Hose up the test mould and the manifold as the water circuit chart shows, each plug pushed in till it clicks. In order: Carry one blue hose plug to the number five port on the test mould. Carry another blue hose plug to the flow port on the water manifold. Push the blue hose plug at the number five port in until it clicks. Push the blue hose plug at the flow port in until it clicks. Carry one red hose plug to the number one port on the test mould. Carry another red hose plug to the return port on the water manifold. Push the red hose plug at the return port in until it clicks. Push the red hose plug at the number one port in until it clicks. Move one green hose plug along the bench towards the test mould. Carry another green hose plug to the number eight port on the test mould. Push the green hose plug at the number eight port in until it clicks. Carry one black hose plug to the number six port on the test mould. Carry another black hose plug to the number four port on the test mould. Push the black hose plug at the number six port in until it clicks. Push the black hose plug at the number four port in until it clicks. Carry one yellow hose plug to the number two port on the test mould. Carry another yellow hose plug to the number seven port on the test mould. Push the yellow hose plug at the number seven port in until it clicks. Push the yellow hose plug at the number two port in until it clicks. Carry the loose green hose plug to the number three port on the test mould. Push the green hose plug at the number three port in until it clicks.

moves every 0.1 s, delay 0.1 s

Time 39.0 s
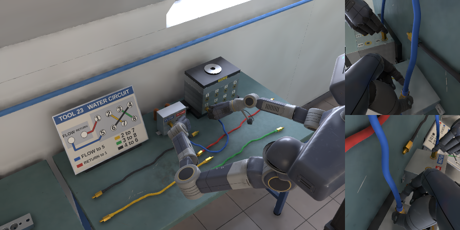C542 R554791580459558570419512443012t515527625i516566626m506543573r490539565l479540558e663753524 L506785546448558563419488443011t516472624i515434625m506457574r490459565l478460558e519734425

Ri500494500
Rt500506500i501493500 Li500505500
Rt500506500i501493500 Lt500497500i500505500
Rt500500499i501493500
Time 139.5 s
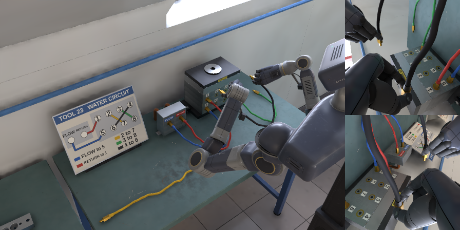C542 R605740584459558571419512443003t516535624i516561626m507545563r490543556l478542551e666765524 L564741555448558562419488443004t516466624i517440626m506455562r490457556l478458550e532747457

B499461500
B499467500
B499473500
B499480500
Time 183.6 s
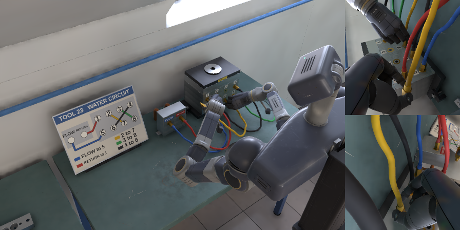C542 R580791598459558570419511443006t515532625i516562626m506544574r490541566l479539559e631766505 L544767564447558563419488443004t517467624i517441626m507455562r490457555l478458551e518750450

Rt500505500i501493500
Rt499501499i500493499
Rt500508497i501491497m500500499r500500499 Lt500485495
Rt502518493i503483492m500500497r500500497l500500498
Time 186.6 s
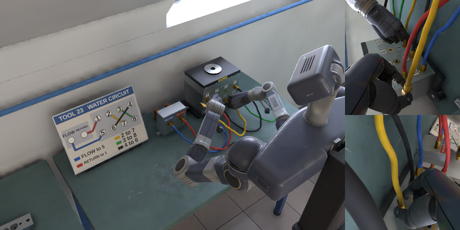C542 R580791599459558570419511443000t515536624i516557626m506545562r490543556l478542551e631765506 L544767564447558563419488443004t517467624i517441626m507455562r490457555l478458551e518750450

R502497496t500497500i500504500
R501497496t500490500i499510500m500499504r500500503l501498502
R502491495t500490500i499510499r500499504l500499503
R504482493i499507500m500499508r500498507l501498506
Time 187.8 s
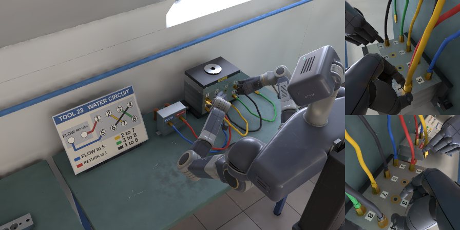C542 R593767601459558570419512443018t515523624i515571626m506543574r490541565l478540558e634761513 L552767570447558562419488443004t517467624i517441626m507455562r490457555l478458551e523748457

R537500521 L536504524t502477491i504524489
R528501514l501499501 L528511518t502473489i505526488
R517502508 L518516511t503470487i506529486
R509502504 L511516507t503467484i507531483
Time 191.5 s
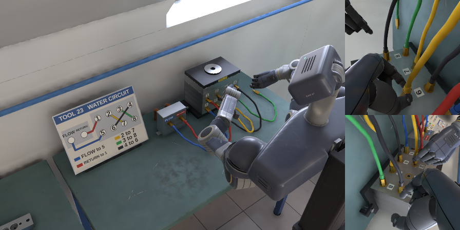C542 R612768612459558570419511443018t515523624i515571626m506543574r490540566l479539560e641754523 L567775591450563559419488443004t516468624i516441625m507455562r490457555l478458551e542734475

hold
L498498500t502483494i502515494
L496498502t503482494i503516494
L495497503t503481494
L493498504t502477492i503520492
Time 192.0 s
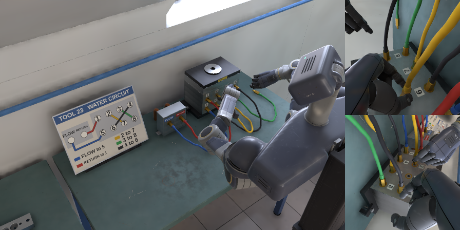C542 R613767612459558570419511443018t515523624i515571626m506543574r490540566l479539560e641754523 L567775591450563559418488444004t516468624i516442625m507455562r490457555l478458551e542734476

L492498504t502474489i503524489
L490498504t502471487i504528486
Lt503467485i507531484
L492499501501499500500t502465482i507534481
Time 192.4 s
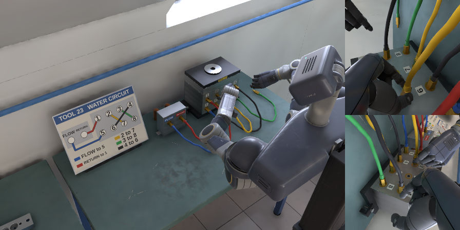C542 R613767612459558570419511443018t515523624i515571626m506543574r490540566l479539560e641754523 L566774593450563559418488444003t517467624i516442625m507455562r490457555l478458551e543733476

Lt502463481i507536480
hold
L493499501t502466483i507534481
L496500499t501469486i506531484
L498500498t500477491i504523490
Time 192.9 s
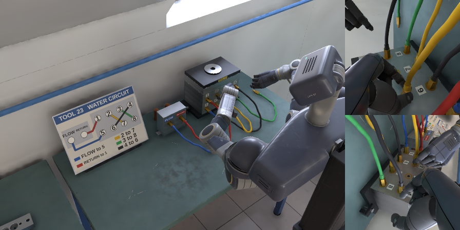C542 R613767612459558570419511443018t515523624i515571626m506543574r490540566l479539560e641754523 L565774593450563559418488444003t518466624i516441625m507455562r490457555l478458551e543733476

R499499499 Lt500492498i501508498
L497499498t501500500i501499500
Lt501501500i500498500
Lt501502500i500497500
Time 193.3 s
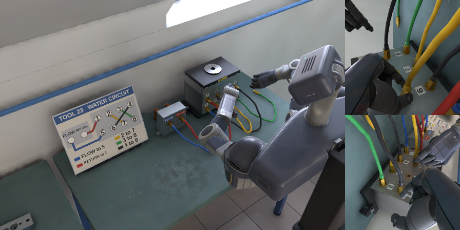C542 R612768612459558570419511443018t515523624i515571626m506543574r490540566l479539560e641754523 L566775592450563559418488443004t517467624i516441625m507455562r490457555l478458551e543733476

Lt500504500i499497500
Lt498504500i499497500m500501505r500502504l500502504
Li500497499m500501504l500501503
Lt498501500i500498500m500501507r500502507l501502506
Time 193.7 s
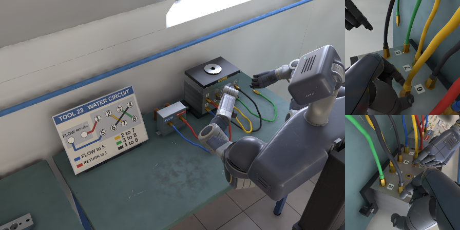C542 R612767612459558570419511443018t515523624i515571626m506543574r490540566l479539560e641754523 L565775593450563559419488443009t518470624i516436626m507455562r490457556l478458551e542733476

Lm500500504r500500504l500500503
L501499497t499500500r500500502l500500503
L503500494502500501500m500500502r500500502l500500502
L505502491503500502500
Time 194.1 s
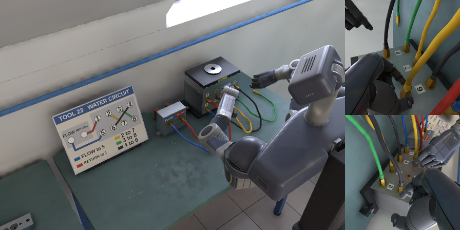C542 R612767612459558570419511443018t515523624i515571626m506543574r490540566l479539560e641754523 L565774592450563559419488443012t516472624i515433626m507456569r490459562l478460557e542733476

L507502490503500503500m500500502r500500502
L507501491503501503500m499500502r500500502l501500501
Lm499500502
L500500497501500500500m500500502l501501501
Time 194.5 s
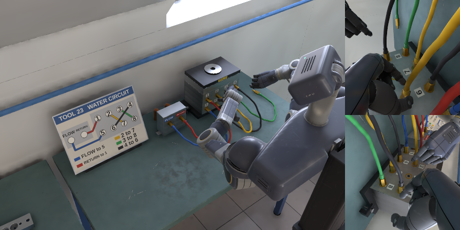C542 R612767612459558570419511443018t515523624i515571626m506543574r490540566l479539560e641754523 L568775589448558562419488443012t515472624i515434626m507457571r490459565l478460558e541737473

Lm500500502r500501501
Lt500496500i500506500
hold
Li500506499
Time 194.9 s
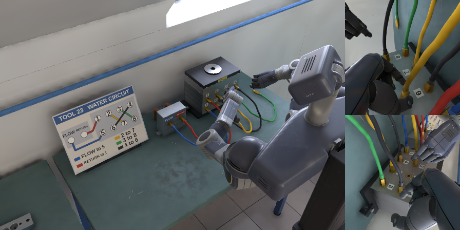C542 R612767612459558570419511443018t515523624i515571626m506543574r490540566l479539560e641754523 L568776589448558563419488443011t516471624i515435626m506457574r490460566l479461560e541738473

Lt499497500i500506499
Lt499497500i500505500
Lt499496500
Lt500499500i500501500
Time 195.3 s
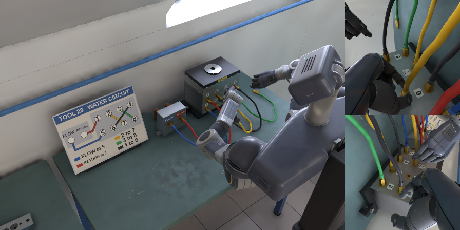C542 R612767612459558570419511443018t515523624i515571626m506543574r490540566l479539560e641754523 L568775589448558563419488443004t515468624i516442625m506457574r490460566l479461560e541738473

Lt501491497i502508496m500500499r500500499l500500499
Lt502482494i503517493m500500497r500500497l500500497
Lt502477491i504522490l501500497
L499498500m500500497r500500497
L496497503t503477491i504522490m500500497r500500497l501499497
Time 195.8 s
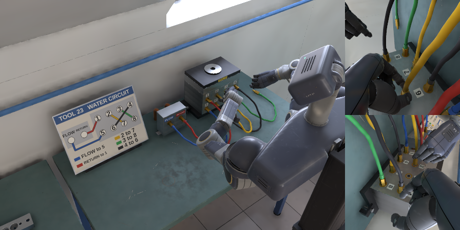C542 R612768612459558570419511443018t515523624i515571626m506543574r490540566l479539560e641754523 L568776589448558563419488443000t515466624i516444625m506457572r490460564l479461557e541738473

L493497505m500500497
L489497507m500500497r500500497l500500498
L486498508t500478491m500500497r500499497l500500498
L483499509
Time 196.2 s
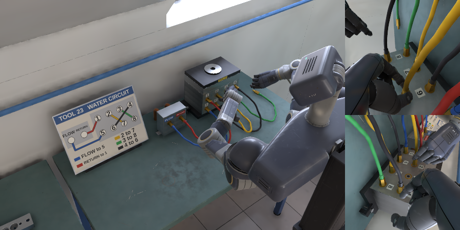C542 R613767612459558570419511443018t515523624i515571626m506543574r490540566l479539560e641754523 L568775590448558563418488443000t518465624i517444625m506456568r490460561l479460554e541736474

L482499509t499478491m500500497r500499497l500499498
L486499507
L488498504
L493499500t499478491m500499498r500499499l500499499
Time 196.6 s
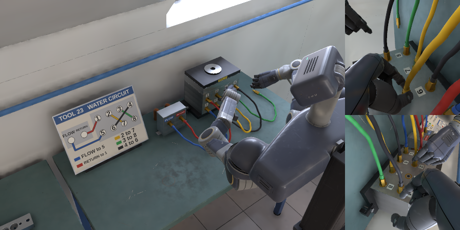C542 R613767612459558570419511443018t515523624i515571626m506543574r490540566l479539560e641754523 L567775591449559563418489444000t519465624i517444625m506456565r490459558l479460552e542735475

L498500497e497500499
L502500494
L503499493r499498499
L503499493
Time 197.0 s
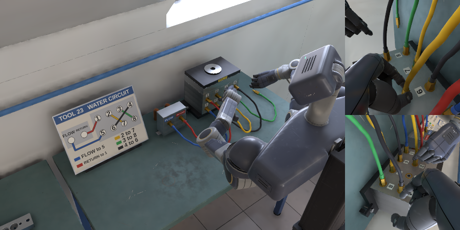C542 R612768613459558570419511443018t515523624i515571626m506543574r490540566l479539560e641754523 L567775591448558563419488443000t517465624i517444625m506455563r490458556l478459551e540736474

L502499495
L501499497
Lt503478491
L501498497
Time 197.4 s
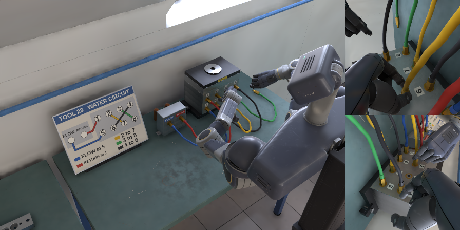C542 R612768613459558570419511443018t515523624i515571626m506543574r490540566l479539560e641754523 L567775590448558563419488443000t516465624i516444625m506455563r490457556l478459551e540737474

hold
hold
L502499496t502483494i503517493
L503499495t501494498i501506498
L503499494t500501500i499499500
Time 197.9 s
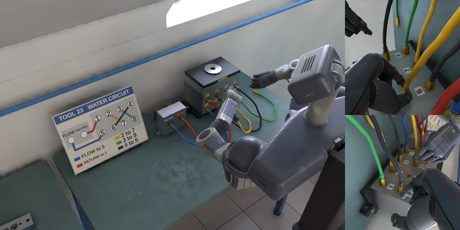C542 R612768612459558570419511443018t515523624i515571626m506543574r490540566l479539560e641754523 L567775590448558563419488443001t517465624i518443625m506455563r490457556l478459551e540737474

L504499494t500502500i499498500
L503498495t500503500i499497500
L502496495t500504500i499496500
L503488494t500510500i499489500m500501505r500502504l500500503
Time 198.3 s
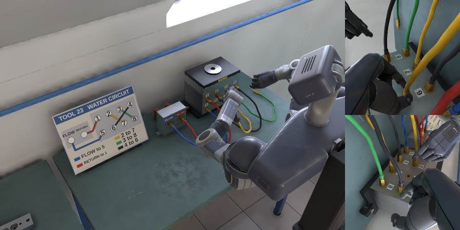C542 R612767612459558570419511443018t515523624i515571626m506543574r490540566l479539560e641754523 L568775589448558563419488443004t516468624i517441625m506455563r490457556l478459551e540737473

L504480492t499508500m500501504r500501503l500501503
L505477491m500501508r500502507l501502506
L504480491r500501504l501501503
L503487494m500499504r500500504l500500503
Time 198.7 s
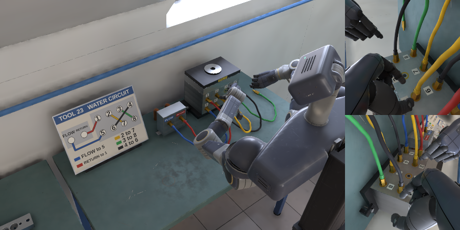C542 R612767612459558570419511443018t515523624i515571626m506543574r490540566l479539560e641754523 L570767586448558563419488443017t515476624i516430625m506457569r490459561l478460556e538737473

Lm500500502r500500502l500500502
Lm500500502r500500502
Lm500500502r500500502
R500498498 L498499497m500500502r500500502l501500501
R501495496 L493497490r500501501
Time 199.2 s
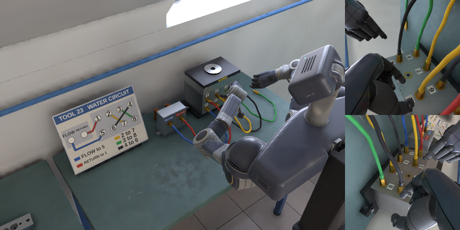C542 R612768612459558570419511443018t515523624i515571626m506543574r490540566l479539560e641754523 L570765585448558563419488443018t515477624i516430626m506457573r490459564l478460558e537737473

R503491493 L487496481r500501501
R503489490 L481495471l500501501
R503490487 L476495463
R501493479500499500500 L475496457e472518469
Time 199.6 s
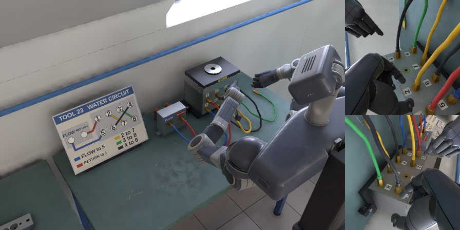C542 R614765610459558570419511443018t515523624i515571626m506543574r490540566l479539560e641754522 L565764578448558563419488443018t515477624i516430626m506457574r490460566l479461559e531741467

R500496471500498500500 L475497454
R499497470500498500500 L476498454
R499498472500498500500 L476499454
R498499474500498500500 L474499454
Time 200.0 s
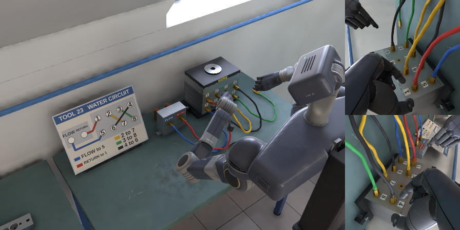C542 R614763601458558570420512442018t515523624i515571626m506543574r490540566l479539560e641760516 L556763562448558563418489443018t515477624i516430626m506457574r490460566l478461560e520750452

R498501475500497500500 L473499455
R497502476 L471498457
R496504477500498500500 L468498458e492511457
R495507479500498500500 L466499460
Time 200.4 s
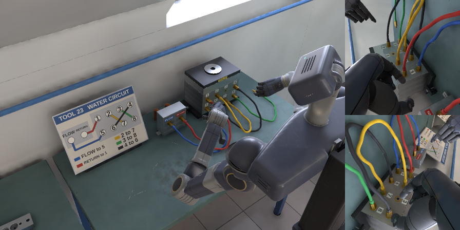C542 R613763589456558568422512439018t515523624i515571626m506543574r490540566l479539560e640764509 L543762540448557563419489443018t515477624i516430626m506457574r490460566l478461560e516758432

R495509481500498500500 L464499462
R494511483500498500500 L462498464
R493512484500498500500 L460498466
R493512484500498500500 L459499467
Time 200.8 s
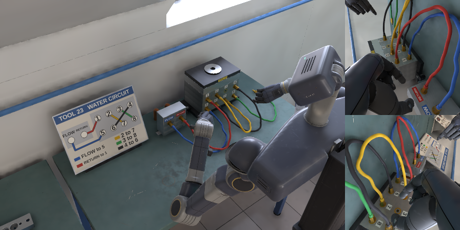C542 R610767581454558567423512437018t515523624i515571626m506543574r490540566l479539560e640768502 L527761524448557563419489443018t515477624i516430626m506457574r490460566l478461560e515762413

R494512485500498500500 L460499468
R495510485500498500500 L462498469
R495507486500498500500 L466498472
R496504489 L474498478e497493480
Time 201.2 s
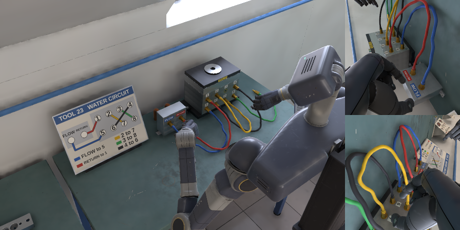C542 R607773574452558566425512435018t515523624i515571626m506543574r490540566l479539560e640771495 L510760510448557563419489443018t515477624i516430626m506457574r490460566l478461560e516762398

R498502492500499500500 L482498485e496494487
L491499492
R500500499
hold
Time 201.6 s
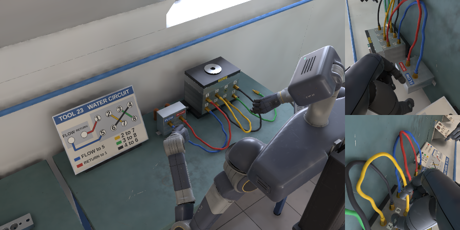C542 R606774571451558565426512434018t515523624i515571626m506543574r490540566l479539560e640772491 L501760504448558563419489443018t515477624i516430626m506457574r490460566l478461560e516760392

L501500499500501500500
R501499499
L500499499
hold
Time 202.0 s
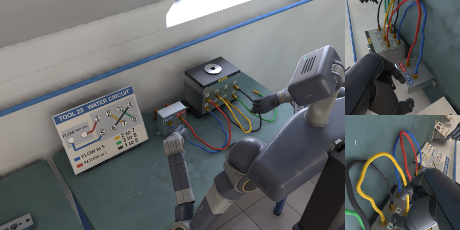C542 R606774571451558565426512434018t515523624i515571626m506543574r490540566l479539560e640772491 L501760504448558563418488444018t515477624i516430626m506457574r490460566l478461560e516760392

hold
R501500499 L501500500
R502500499 L502500501
hold
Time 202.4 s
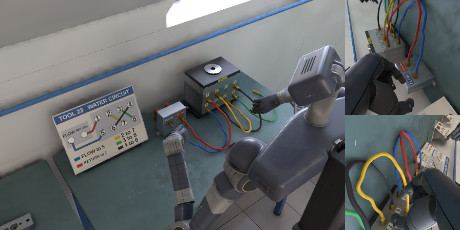C542 R606774571451558565426512434018t515523624i515571626m506543574r490540566l479539560e640772491 L501760504448558563418488444018t515477624i516430626m506457574r490460566l478461560e515760392

hold
hold
B500497500
B500487500
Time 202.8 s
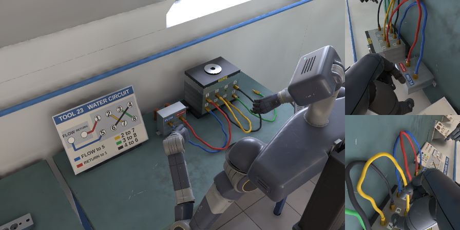C542 R606774571451558565426512434018t515523624i515571626m506543574r490540566l479539560e640772491 L502760504448558563418489444018t515477624i516430626m506457574r490460566l478461560e515760392

B500474500
R504501502 B501461500
B501451499
B501445499
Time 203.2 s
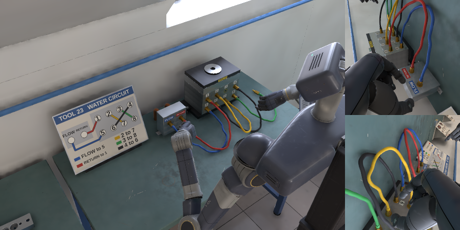C542 R616774578451558565426512434018t515523624i515571626m506543574r490540566l479539560e648772497 L512760511449558563418489444018t515477624i516430626m506457574r490460566l478461560e524760398

B500442499
B500441500
B501445500
B501452500
